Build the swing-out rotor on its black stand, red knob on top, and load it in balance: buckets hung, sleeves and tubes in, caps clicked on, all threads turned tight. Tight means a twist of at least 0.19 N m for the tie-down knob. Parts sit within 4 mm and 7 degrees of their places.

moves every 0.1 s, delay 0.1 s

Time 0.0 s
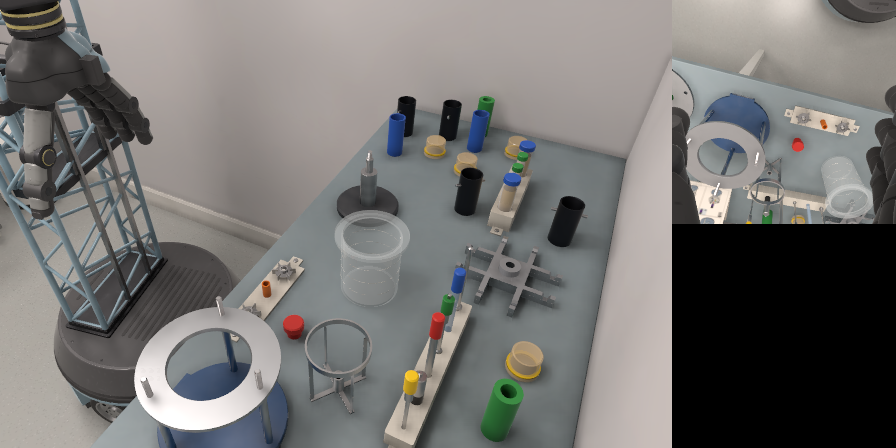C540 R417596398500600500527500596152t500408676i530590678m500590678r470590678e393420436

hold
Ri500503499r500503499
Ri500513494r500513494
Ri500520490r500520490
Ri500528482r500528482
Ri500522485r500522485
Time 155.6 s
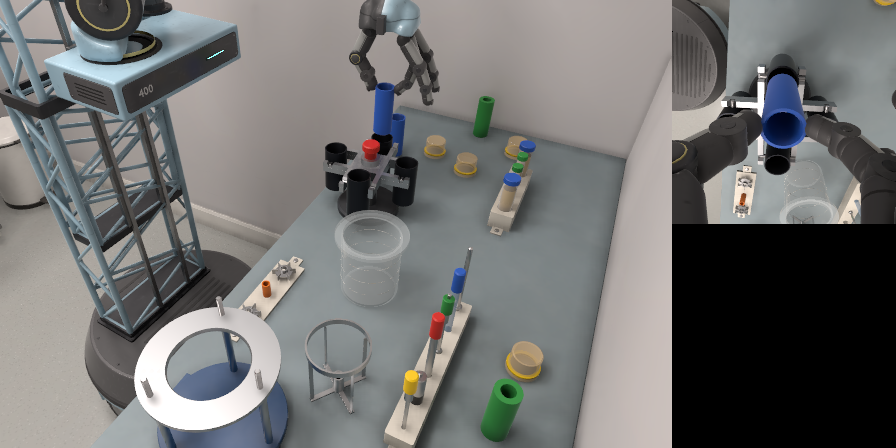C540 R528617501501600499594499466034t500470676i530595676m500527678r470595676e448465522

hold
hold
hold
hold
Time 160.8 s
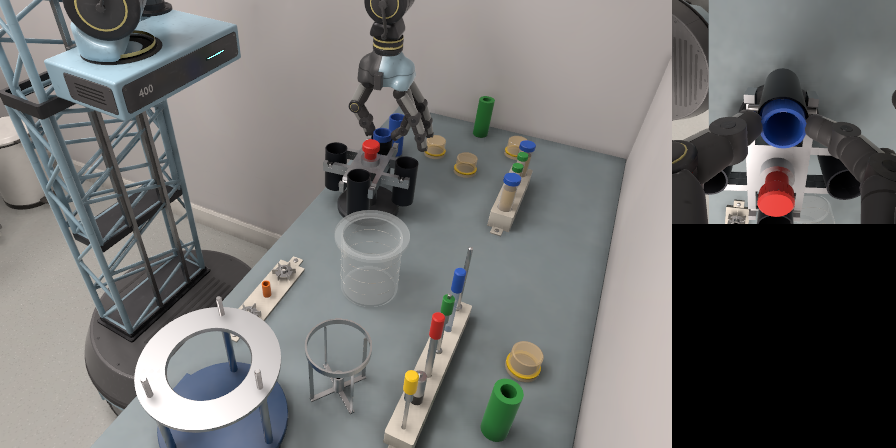C540 R528644501501600499594499466034t500470676i530595676m500527678r470595676e467477521

Rt500499500m500501500
hold
Rt500499500m500501500
R500498500t500499500
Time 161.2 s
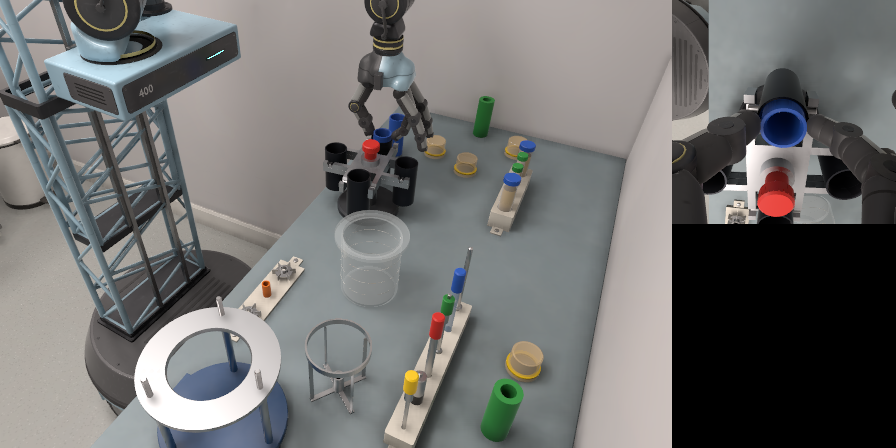C540 R528644501501600499594499466038t500468676i530595676m500529678r470595676e467477521

R500488501t500496500m500504500
R501477504500499500500t500492500i500513493m500508500r500514493
R505475517500498500500t500494500i500519489m500507500r500517491
R510482532i500520488r500520487
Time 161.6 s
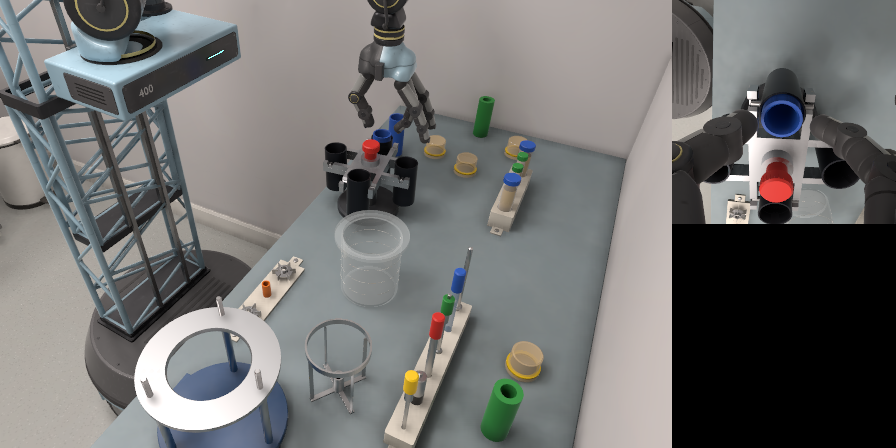C540 R529638502501600499594498467047t500464676i530601674m500534679r470601673e464475522

R515494544500498501500i500517488r500515489
R515503547500498501500i500512491r500513490
R515509546500498500500i500508493
R515513546500498500500i500505496r500506496e511514526
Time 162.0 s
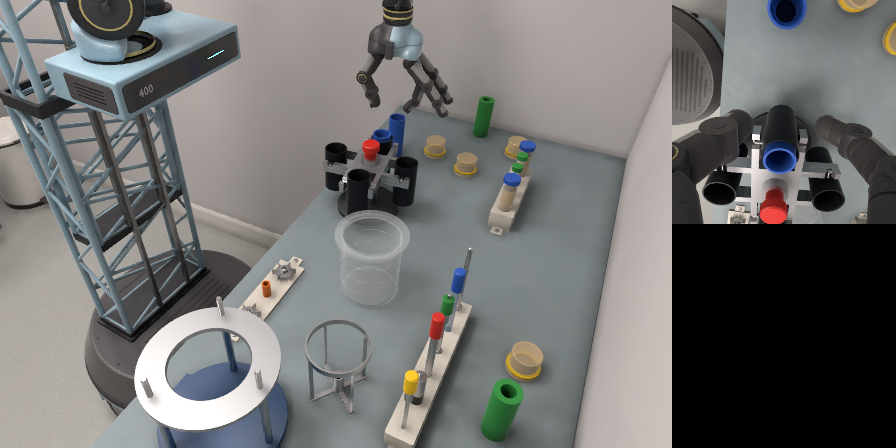C540 R534636520500600499595499469052t500462676i530621660m500537679r470620660e462475530

R514517544501497500500e514517526
R513521539e515518522
R509522526e515516514
R505520514500499499500r500501499e513513507
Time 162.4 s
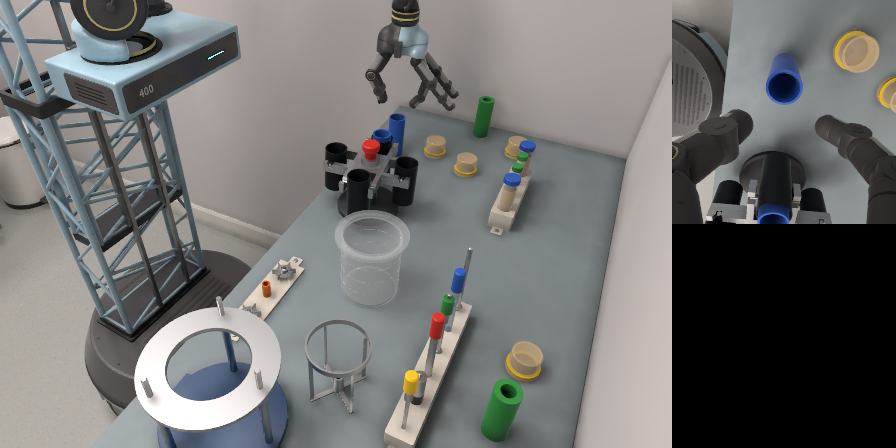C540 R541645538500600499596500472052t500462676i530625657m500537679r470623658e469483542

R501512506e508507502
R500504502r500502498e503502500
R500500500501500500500e500500499
Re500500499
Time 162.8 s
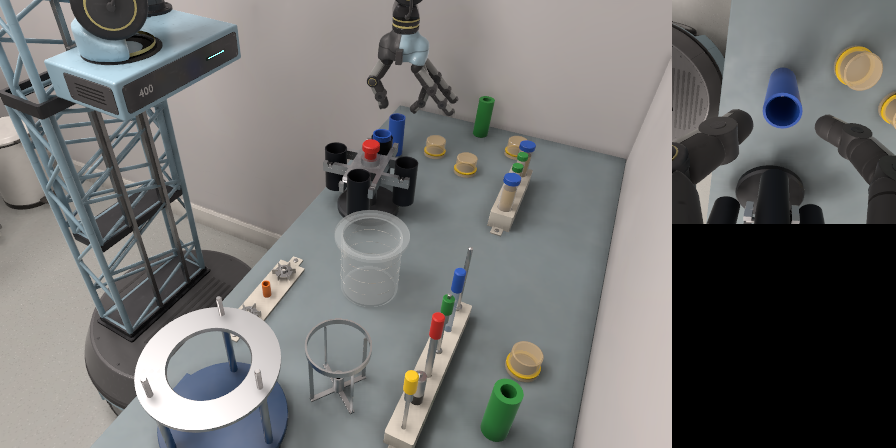C540 R541648540501600500596499473052t500462676i530625657m500537679r470623659e471485543

hold
Rr500503497
hold
hold
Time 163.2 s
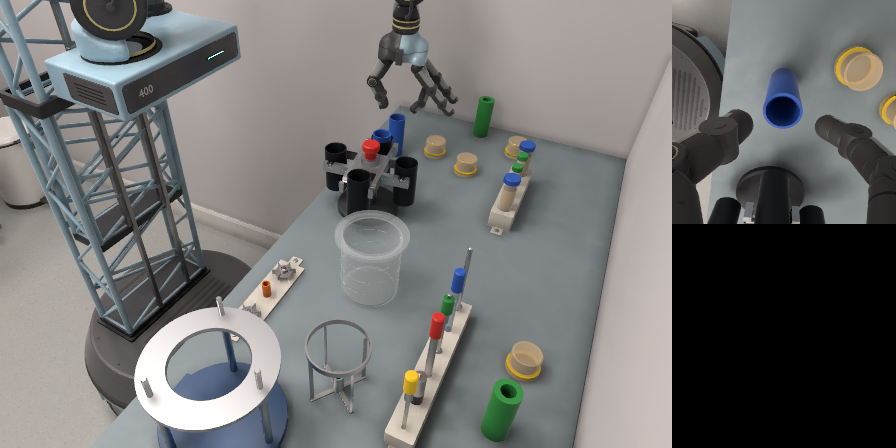C540 R541648540500600500596500473052t500462676i530625657m500537679r470623659e472485543

hold
hold
hold
hold
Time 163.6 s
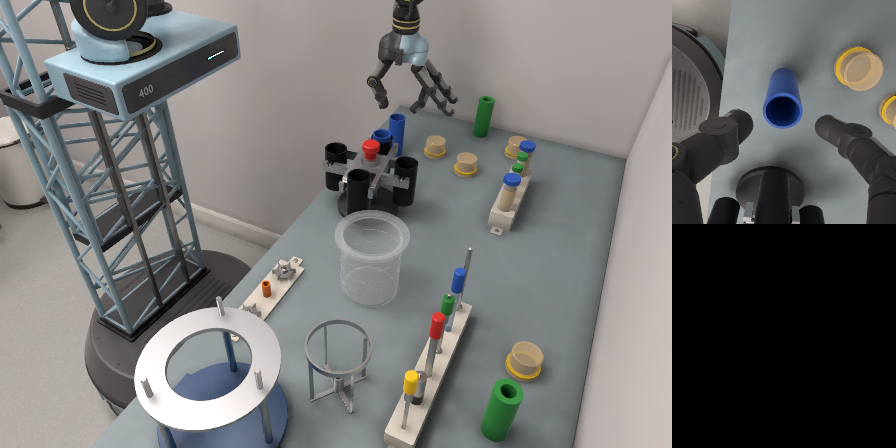C540 R541648540500600500596500473052t500462676i530625657m500537679r470622659e472485543

hold
R500507500
R500515500
R500519500
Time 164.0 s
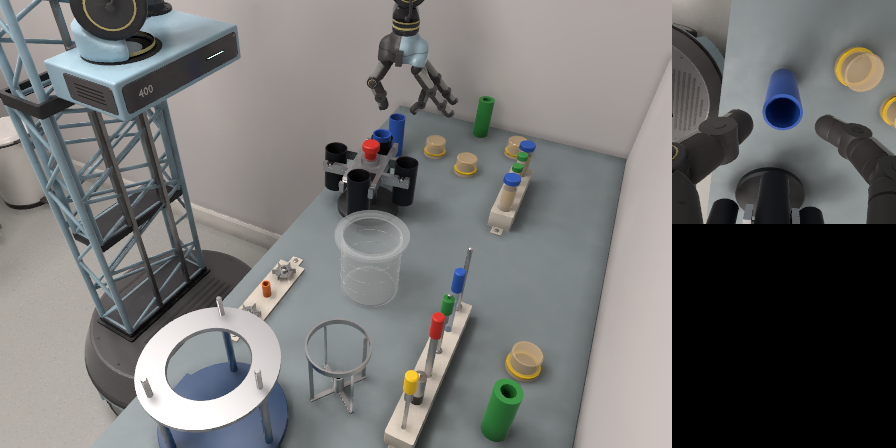C540 R541650540500600500596500473052t500462676i530625657m500537679r470622659e472486543

R500517500t500502500m500497500r500502498
R500510500t500505500m500494500
R499505500
Rt500505500m500494500
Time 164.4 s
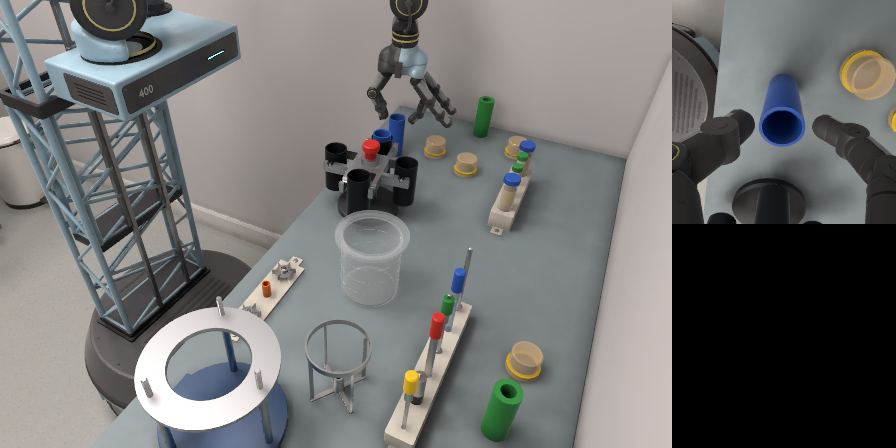C540 R541655540500600500596500473046t500464676i530625657m500534679r470622660e476490543

Rt500505500m500494500
Rt500505500m500494500
Rt500505500m500494500
Rt500502500m500496499
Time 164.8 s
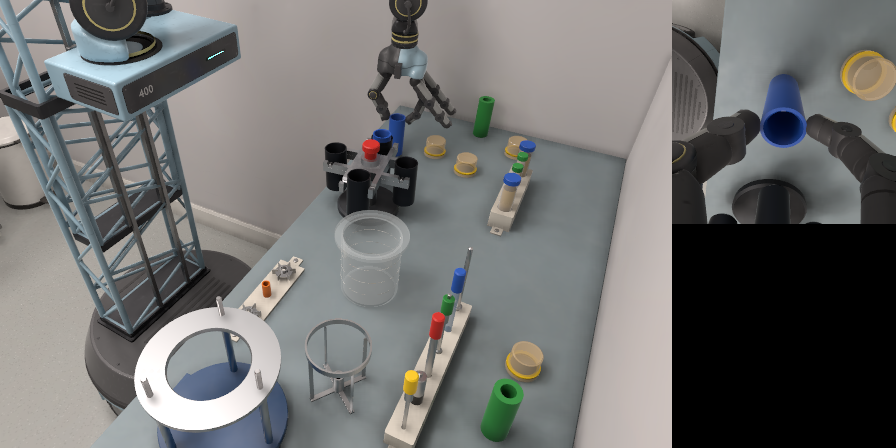C540 R541656540500600500596500473036t500468676i530625657m500528679r470621660e476490543

Rt500505499i500498502m500491497r500501499
Rt500509497i500494506m500485495r500497503
Rt500510497i500491508m500484495r500493506
Rt500511497i500492507m500484495r500492506
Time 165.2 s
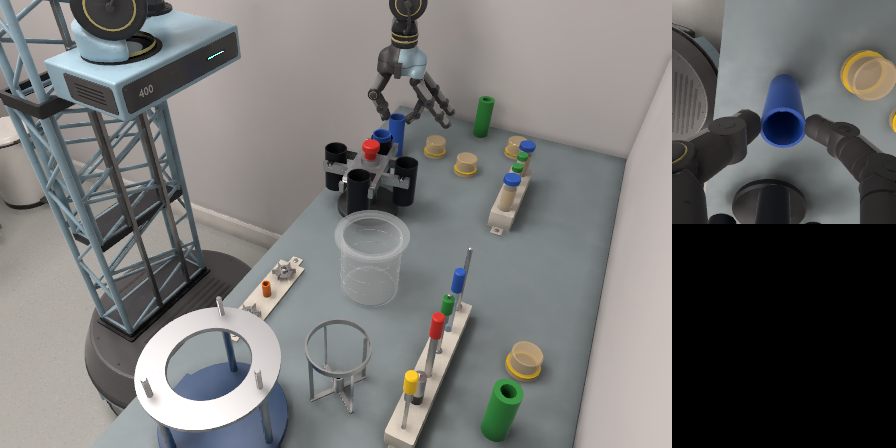C540 R541656540500600500596500473034t500469676i530621660m500527678r470619662e476490543

Ri500492506r500492506
Ri500492506r500493505
R500498500i500494504r500493505
R500486500
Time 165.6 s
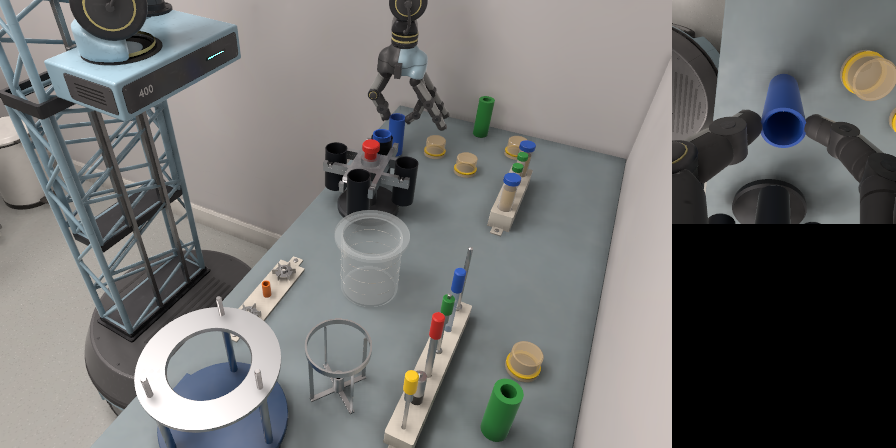C540 R541656540500600500596500473034t500470676i530609669m500527678r470610669e476490543

R500472499
R499456498i500502499r500500499
R499447496
R498442494
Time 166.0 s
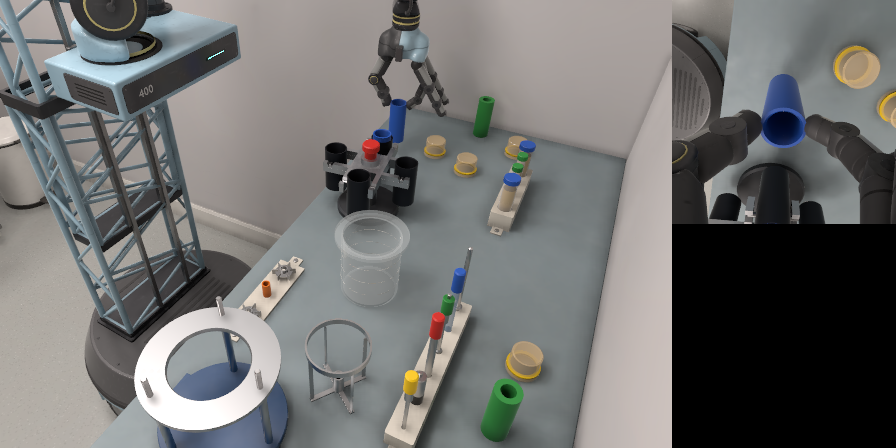C540 R541643539501600500596499473034t500470676i530605672m500527678r470606672e470484542

R497443491r500495503
R495445485500501500500r500492505
R493448479
R489456469499502501500
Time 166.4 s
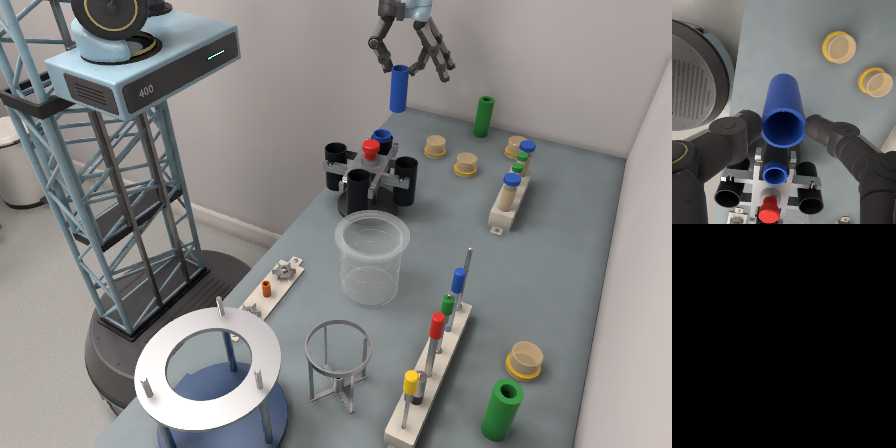C540 R539617534502600500596499472034t500470676i530608670m500527678r470600674e452470535

R486467459e475484483
R483482452500502501500e482488482
R482493448e488491481
R481499445500501500500
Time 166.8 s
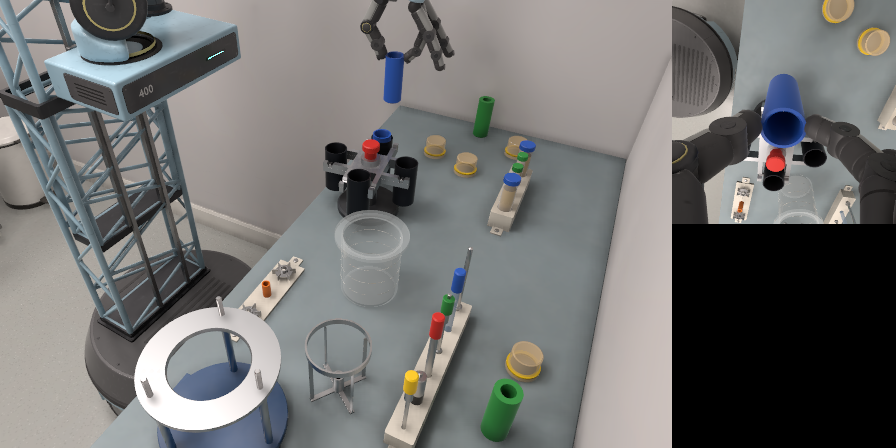C540 R533608518501600500595499470034t500470676i530608670m500527678r470599675e444465529

R481500445500501500500
R481500445499502500500
R481500445
R481501446
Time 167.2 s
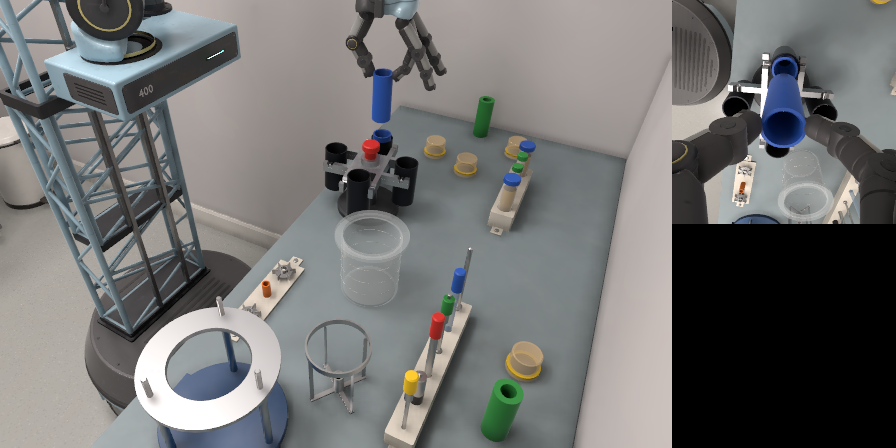C540 R525608495501600500595499468034t500470676i530608670m500527678r470599675e441462521

R481501446500501501500
R482506447500502500500
R483512450
R487519464499501500500
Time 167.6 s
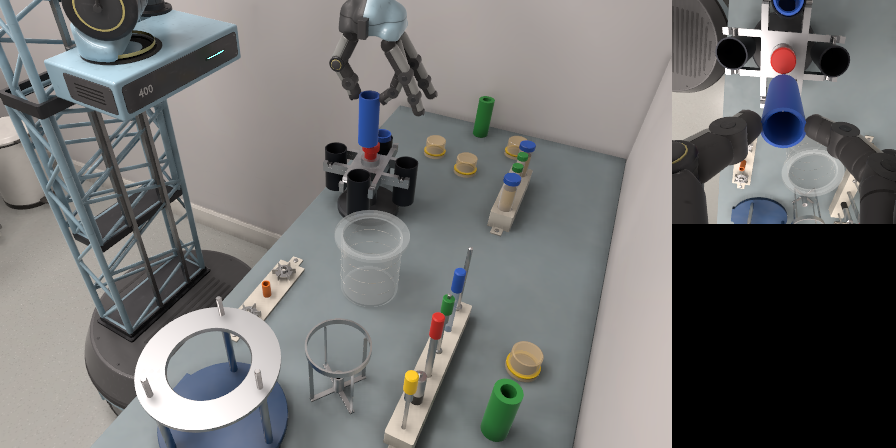C540 R517609473501600500594499467034t500470676i530608670m500527678r470599675e440462513

R492521479e517508495
R497516492
hold
hold
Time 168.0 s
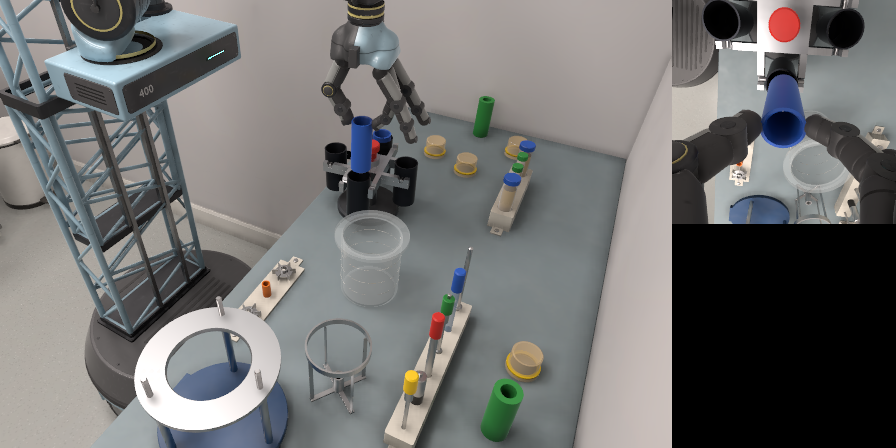C540 R515617465501600500594499466034t500470676i530608670m500527678r470599675e446464509

hold
R500500500
hold
hold
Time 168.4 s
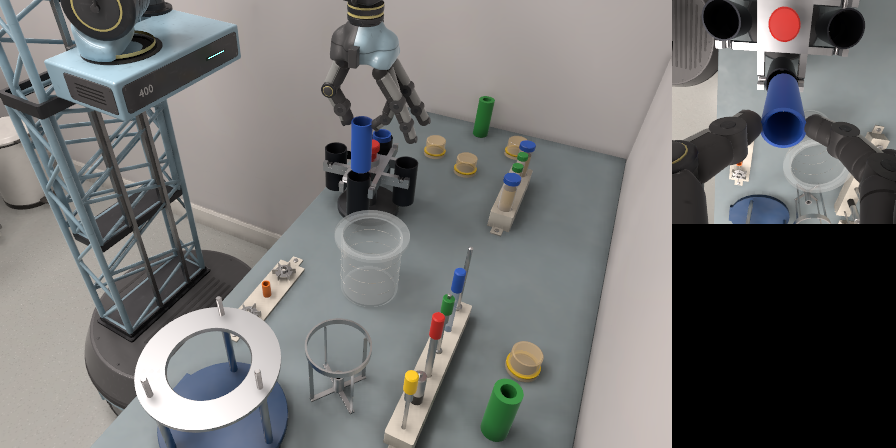C540 R515616465501600499594499466034t500470676i530608670m500527678r470599675e446464509

R500500500
hold
hold
hold
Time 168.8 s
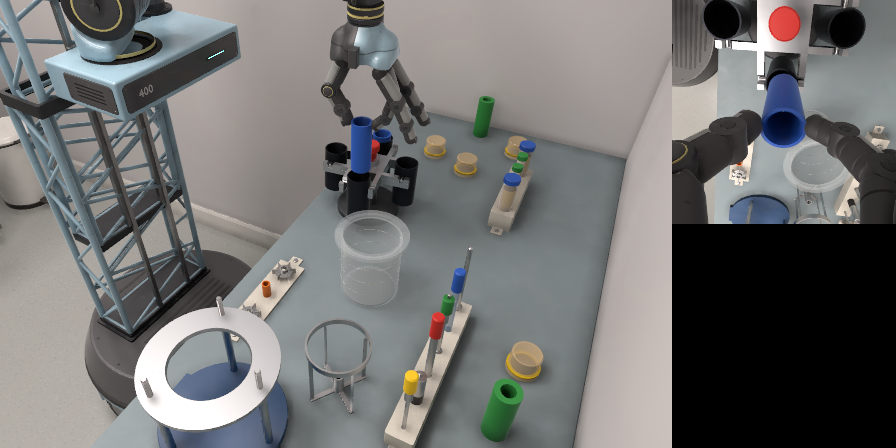C540 R515617465501600499594499466034t500470676i530608670m500527678r470599675e446464509

hold
hold
R500500500
hold
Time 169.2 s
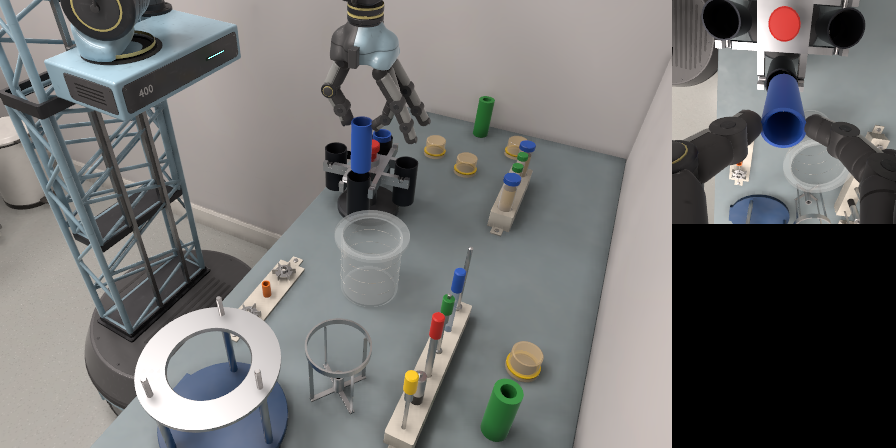C540 R515617465501600499594499466034t500470676i530608670m500527678r470599675e446464509

hold
hold
hold
hold
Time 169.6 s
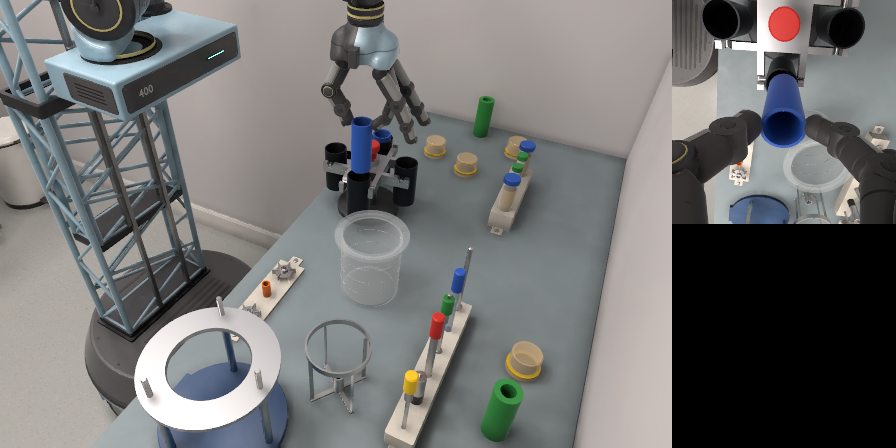C540 R515617465501600499594499466034t500470676i530608670m500527678r470599675e446464509

hold
hold
hold
hold
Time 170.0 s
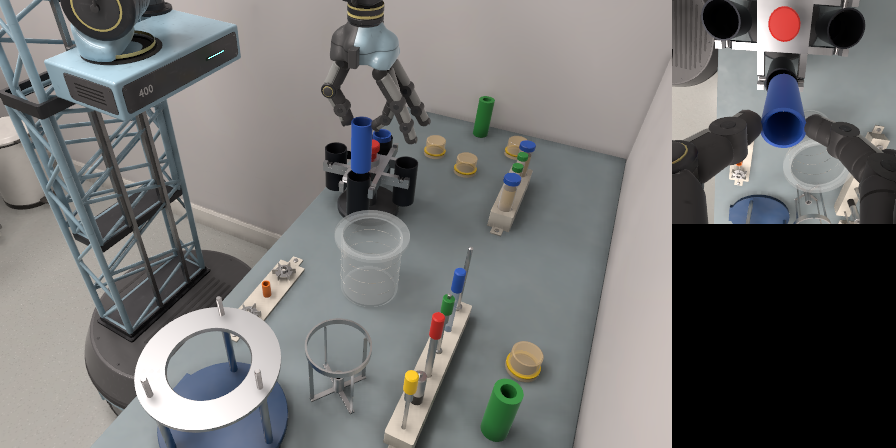C540 R515617465501600499594499466034t500470676i530608670m500527678r470599675e446464509

hold
hold
hold
hold
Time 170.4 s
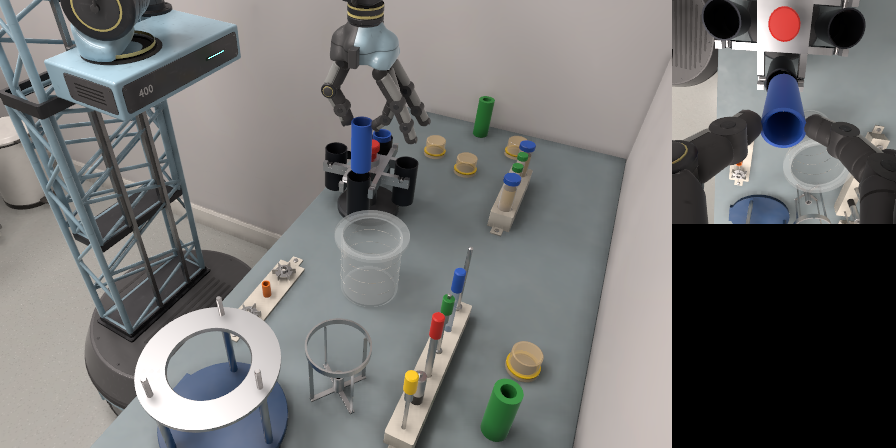C540 R515617465501600499594499466034t500470676i530608670m500527678r470599675e446464509

hold
hold
hold
hold
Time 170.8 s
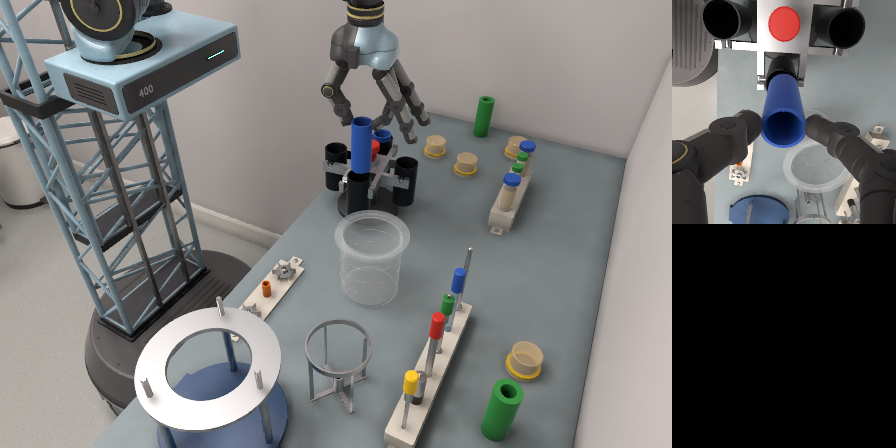C540 R515617465501600499594499466034t500470676i530608670m500527678r470599675e446464509

hold
hold
hold
hold
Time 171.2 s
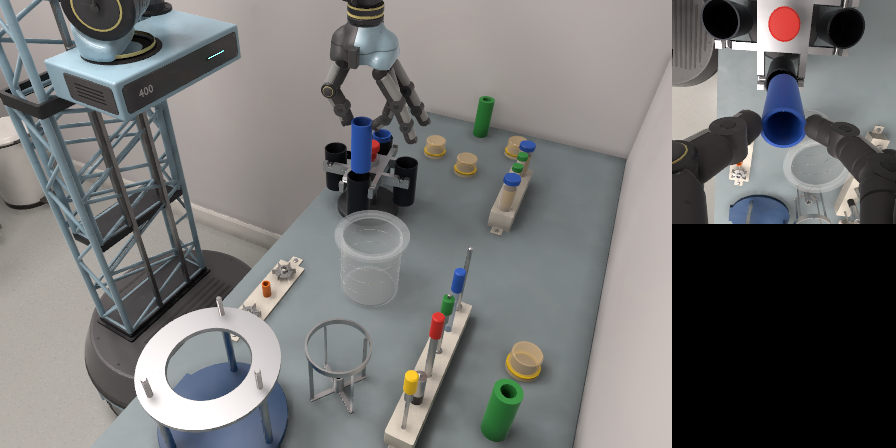C540 R515617465501600499594499466034t500470676i530608670m500527678r470599675e446464509

hold
hold
hold
hold
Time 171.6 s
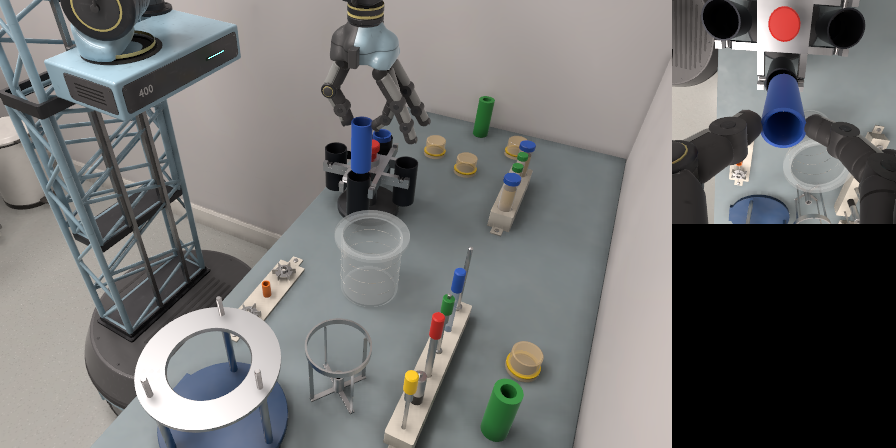C540 R515617465501600499594499466034t500470676i530608670m500527678r470599675e446464509

R499507500
R498513499
R498516499
R499515499
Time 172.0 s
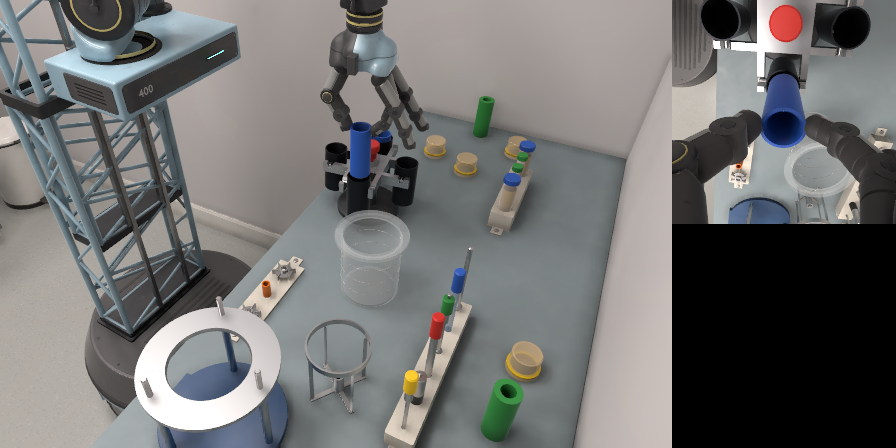C540 R514620465501600499594499466034t500470676i530608670m500527678r470599675e448465509

R500517500
R501521500
R501529500
R500535500
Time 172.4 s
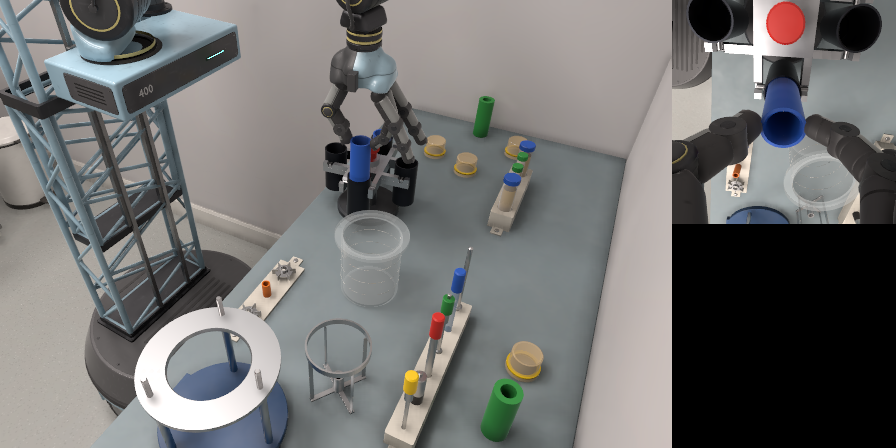C540 R514630465501600500594499466034t500470676i530608670m500527678r470599675e456469507

R500534499
R500527500
R499519500
R499514500
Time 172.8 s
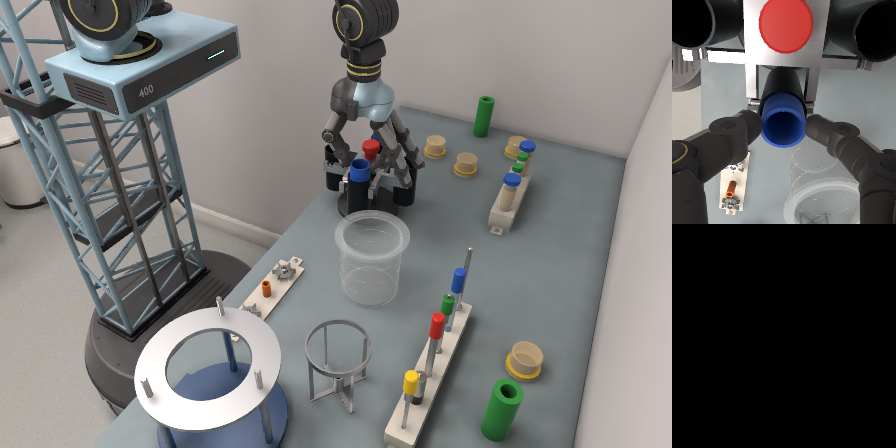C540 R514641465501600500594499466034t500470676i530608670m500527678r470599675e463474504

R500507500
R500502500
hold
hold
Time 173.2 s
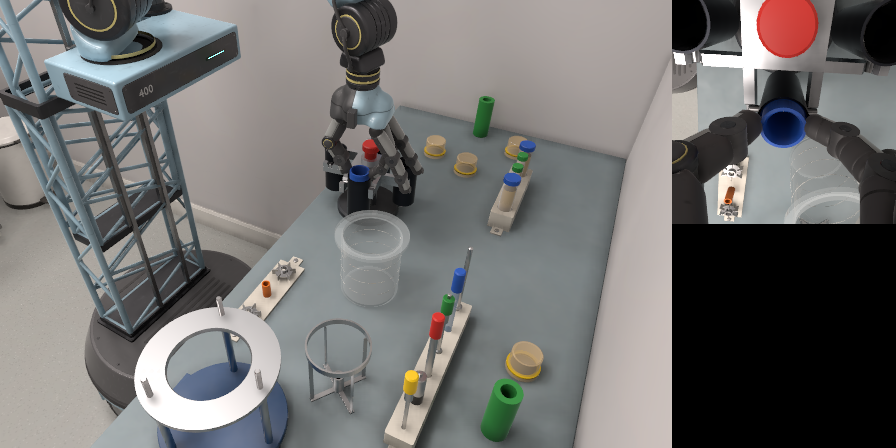C540 R514644465501600499594499466034t500470676i530608670m500527678r470599675e465476502

hold
hold
hold
Rt500509497m500486496
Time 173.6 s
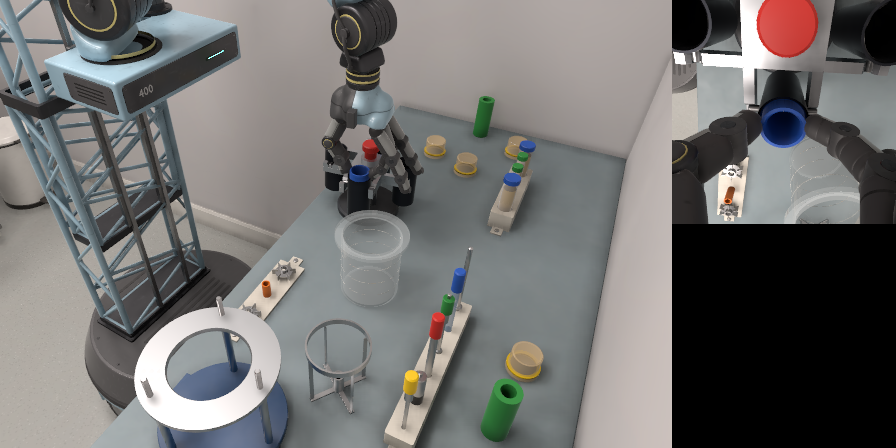C540 R514644465501600499594499466034t500470676i530608670m500527678r470599675e465476502

R500500500500501500500t500504499m500494499
Rt500499500m500501500
hold
Rt500499500
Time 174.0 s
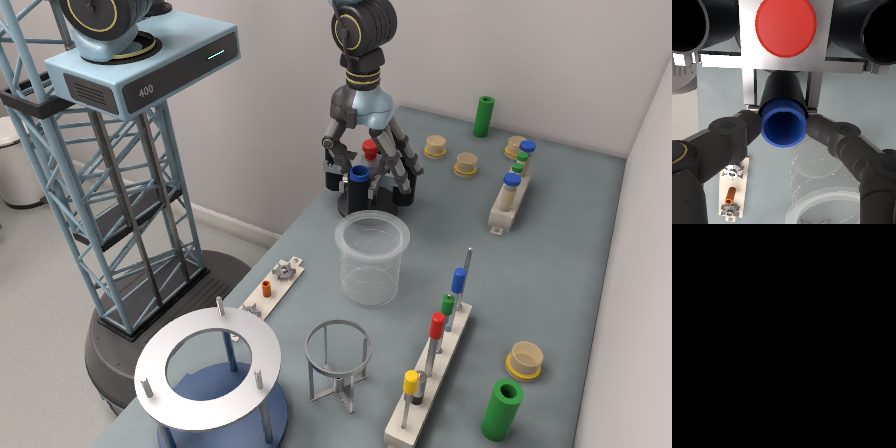C540 R514644465501600499594499465036t500469676i530608670m500528679r470599675e465476502

R500497500t500499500m500500499
R500486499500498500500t500497500m500502500
R502473495500496500500t500493500i500504497m500507500r500506497
R508467481500492500500t500492500i500508494m500508500r500514491
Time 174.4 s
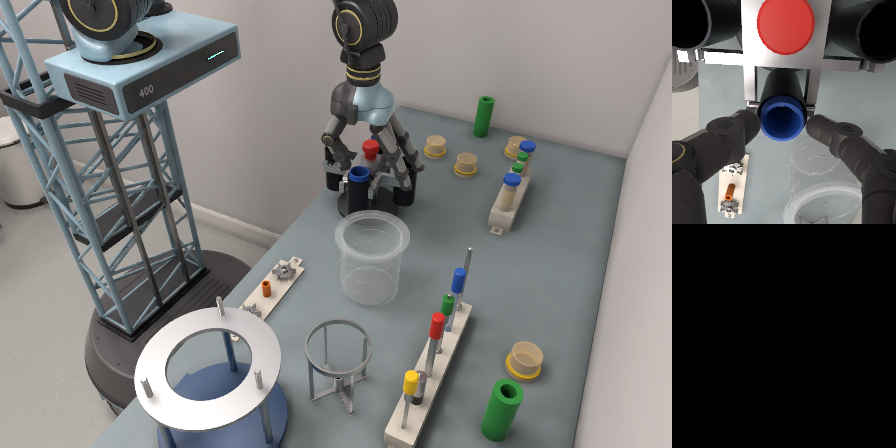C540 R514640464501600499594499467039t500467676i530608670m500530678r470599675e464475503

R514470465500489500500t500495500i500512490r500518488e491495490
R520478453501487500500i500510492r500516489e501503481
R521486450501487500500i500509492r500513490e508509475
R522491448500487500500i500506495r500508493
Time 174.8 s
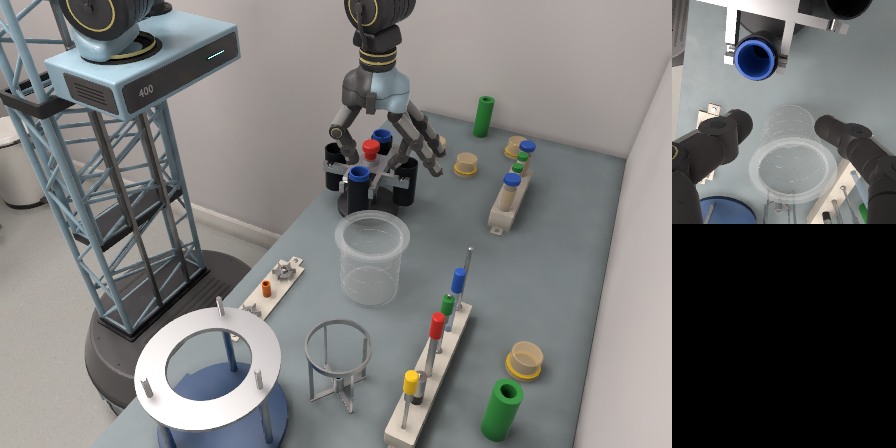C540 R520629450501600500598499482052t500461676i530619662m500537678r470618663e459472499

R522494447499487500500r500505495
R522496447500487500500i500502498r500503497
R522498448500487500500i500501499
R522499447500487499500
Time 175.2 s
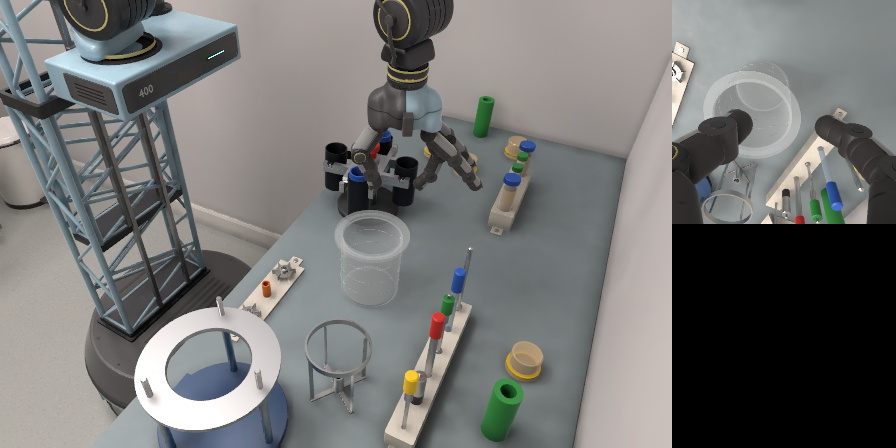C540 R529627428500600501600500501052t500461676i530624658m500537678r470624657e465478487

R522500448499487499500
R522500447499487499500
R522500448500487499500
R522500447500487499500
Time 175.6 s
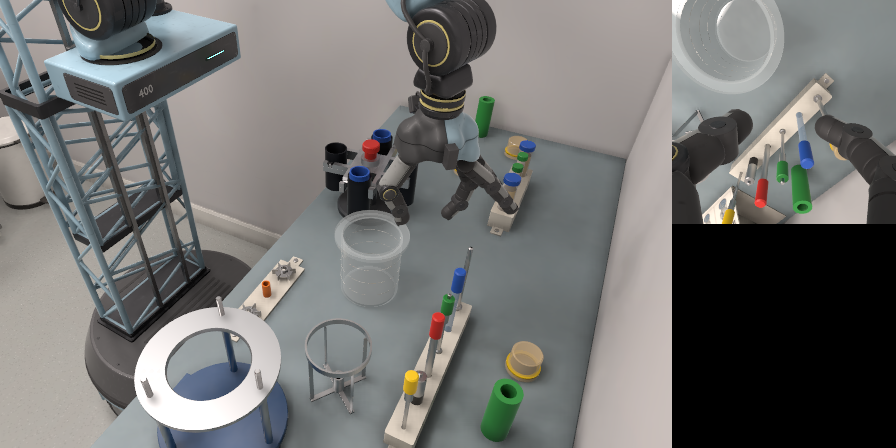C540 R539627404500600501597500523053t500461676i530624657m500537678r470624657e471490469

R522501447499487499500e513531468
R522502447499487500500e513534468
R522504448499487500500e512537466
R521506448500487499500e510541464
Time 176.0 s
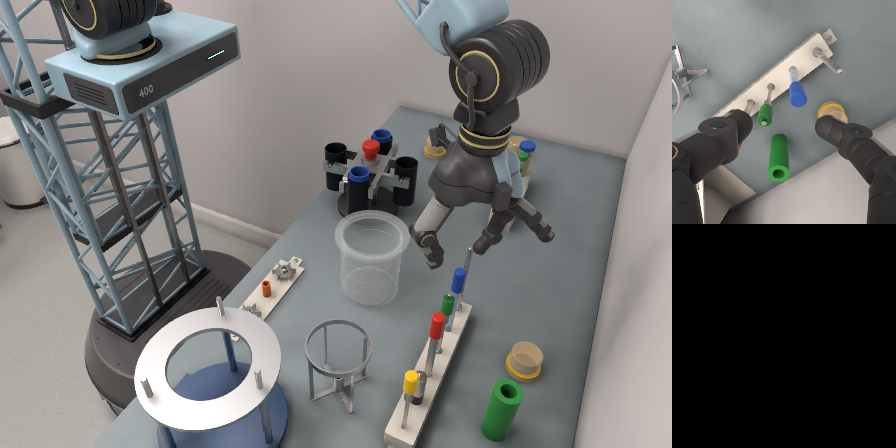C540 R547627385500600501592500539053t500461676i530624657m500537678r470624657e475501459

R521509448500487499500
R521514451499488499500
R520518454499488499500
R517523461499488499500e503555466
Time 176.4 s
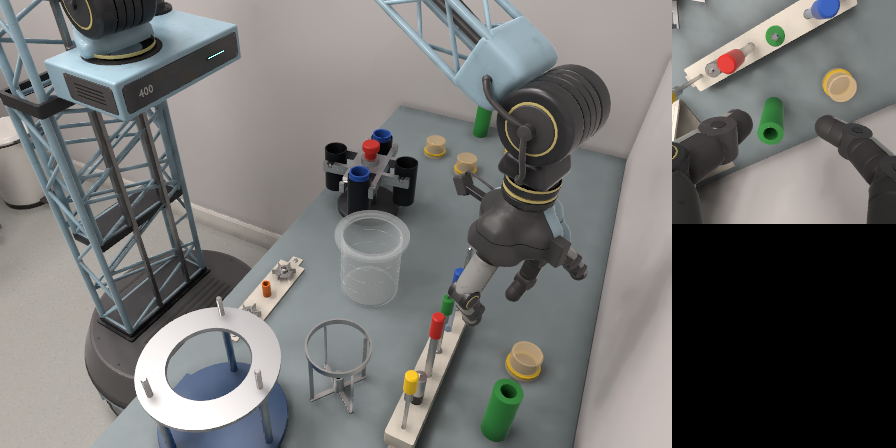C540 R557632361500600501582500557053t500461676i530624657m500537678r470624657e480527440

R514528467499489499500e501555469
R510531475499491499500
R507531485500492499500
R504525493500494499500
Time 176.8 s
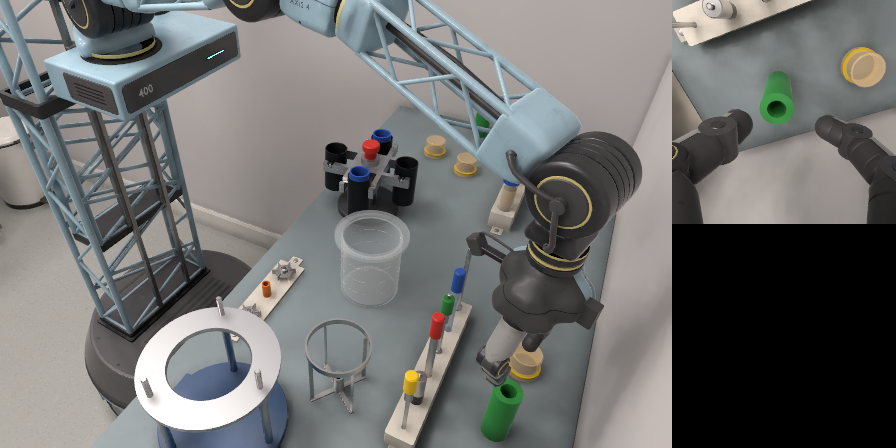C540 R561643351500600501575500567053t500461676i530624657m500537678r470624657e481544431

R501513497499497499500
hold
hold
R500500501500500500500
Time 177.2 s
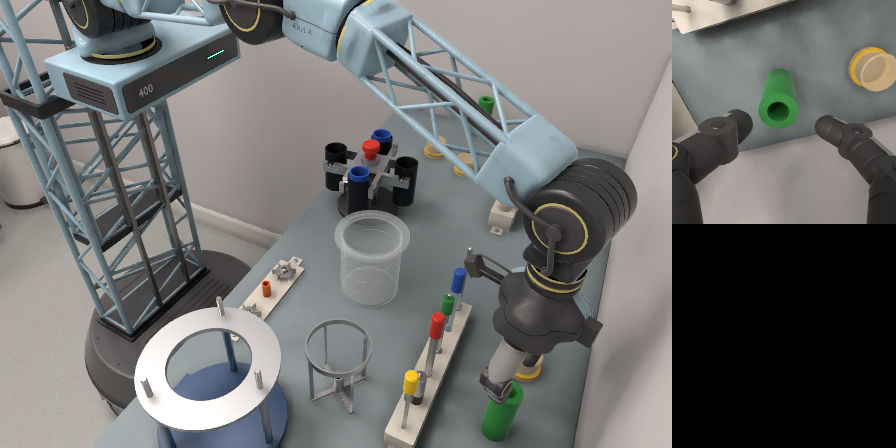C540 R561648350501600500572499570053t500461676i530624657m500537678r470624657e481550429

hold
hold
hold
R499508498
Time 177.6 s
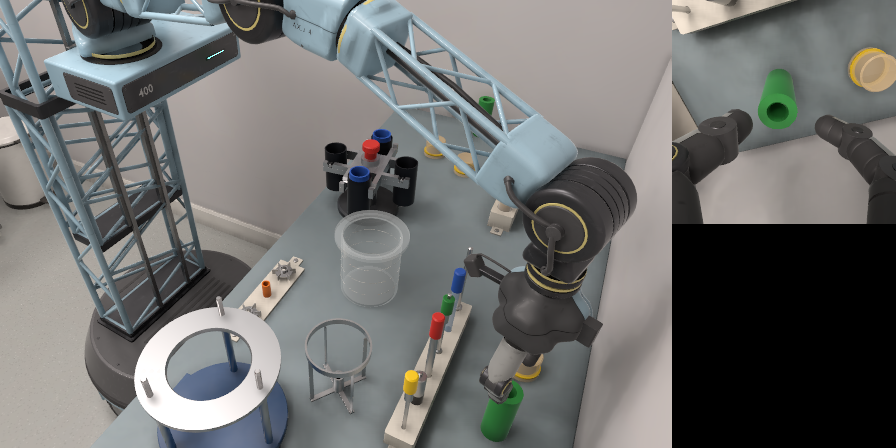C540 R561648350500600500572499570053t500461676i530624657m500537678r470624657e481550429

R498516496
R498520496
R499516498t500502500m500498500
R500510500t500506500m500494500
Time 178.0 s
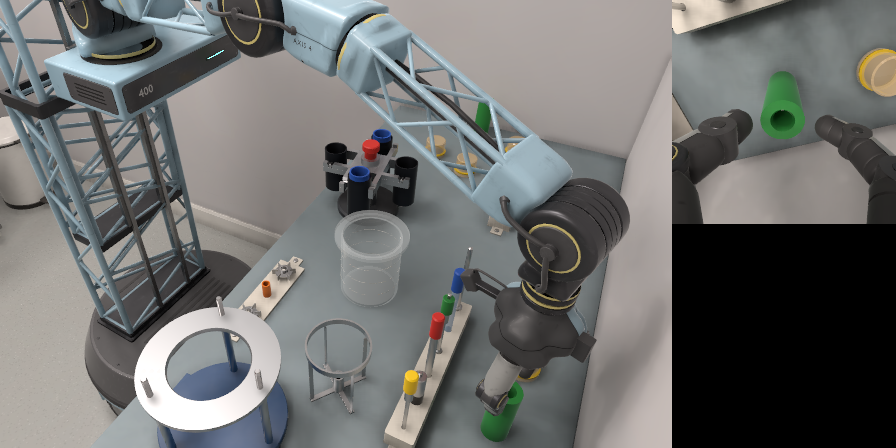C540 R561654349500600501572499570052t500461676i530624657m500537678r470624657e481554428

R500505501
R500501500t500506500m500494500
Rt500506500m500494500
Rt500506500m500494500
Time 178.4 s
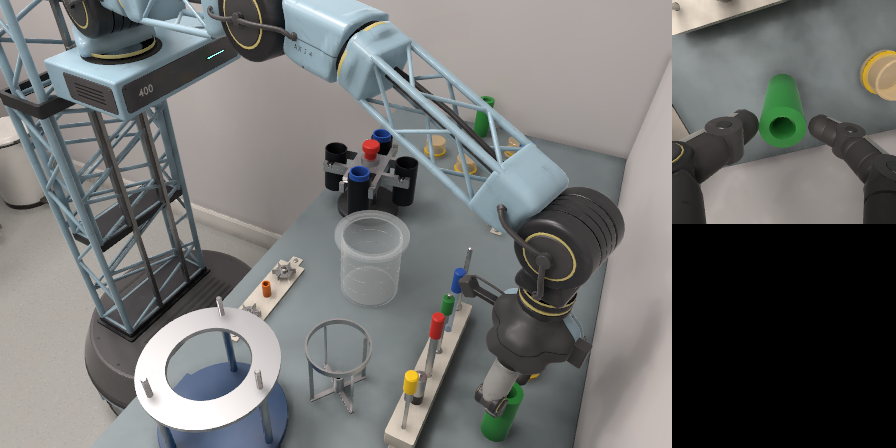C540 R561656349500600500572499570040t500467676i530624657m500531678r470624657e481556428

Rt500506500m500494500
Rt500503499m500496499
Rt500506498i500496504m500489496r500495504
Rt500510496i500493506m500482493r500493506
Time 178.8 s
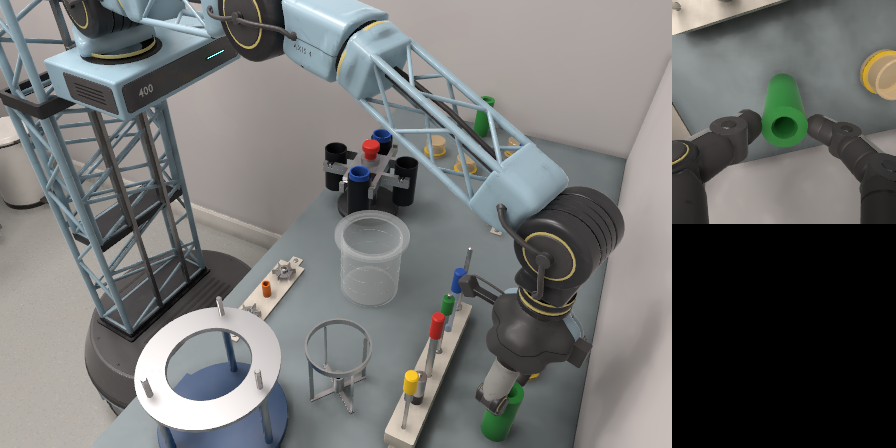C540 R561656349500600500572499570035t500470676i530624657m500528679r470624658e481556428

Rt500512496i500493506m500481493r500492506
Rt500513496i500492506r500492506
Ri500492506r500492506
Ri500492506r500492505
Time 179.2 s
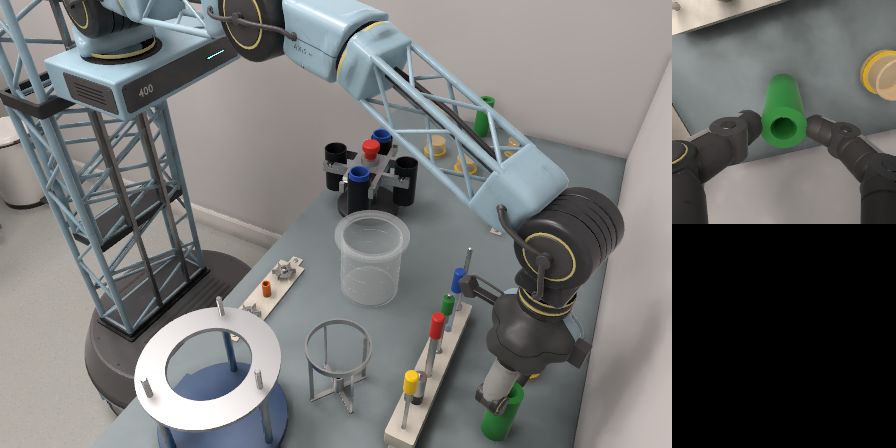C540 R561656349500600500572499570033t500470676i530616664m500527678r470615664e481556428

Ri500492505r500492505
Ri500492505r500492505
Ri500492505r500492505
Ri500492505r500492504
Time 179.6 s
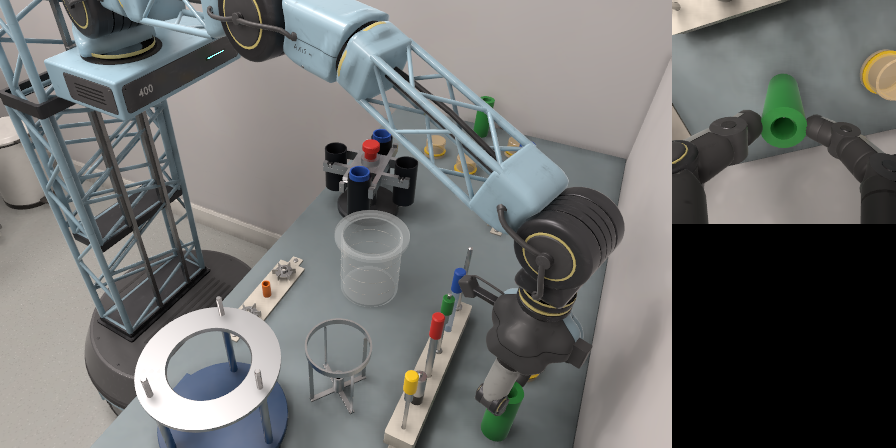C540 R561656349500600500572499570033t500470676i530606670m500527678r470606670e481556428

R500499501i500493504r500492504
Rr500493504
R500499500
hold
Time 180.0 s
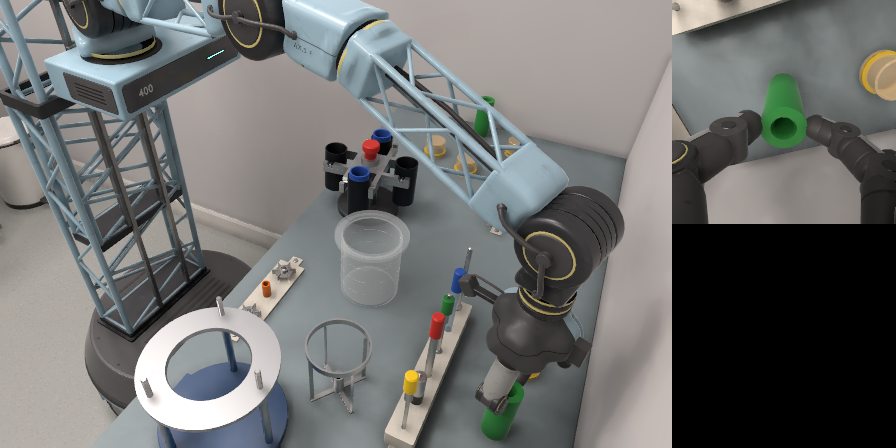C540 R561656349500600500572499570033t500470676i530599675m500527678r470596676e481556428

Ri500498501
R500491500
R500477501
R500461502
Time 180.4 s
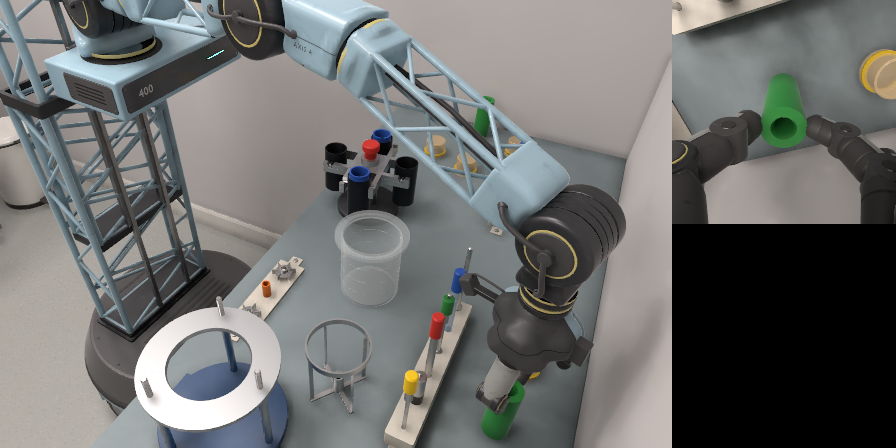C540 R561654349500600500572499570033t500470676i530597676m500527678r470595676e481555428

R499451505
R498445509500501500500
R497444515
R496446522
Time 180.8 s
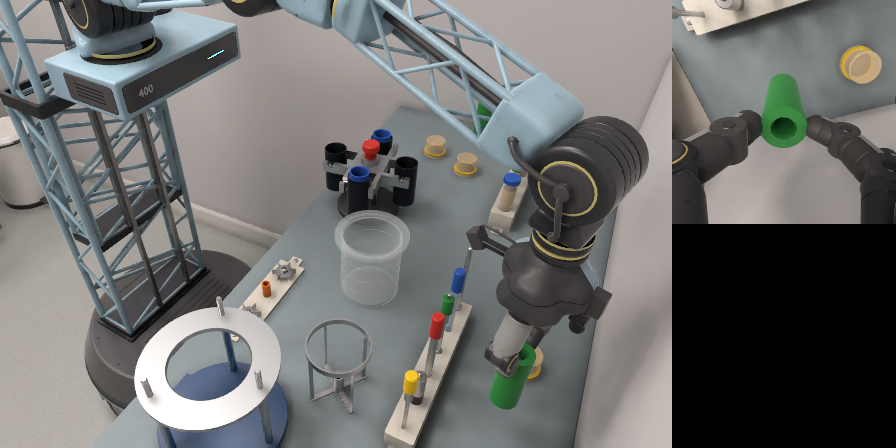C540 R560631352501600500572499569033t500470676i530597676m500527678r470595676e479537432

R495451528
R494456535501501501500
R492462542
R491469547e490450535
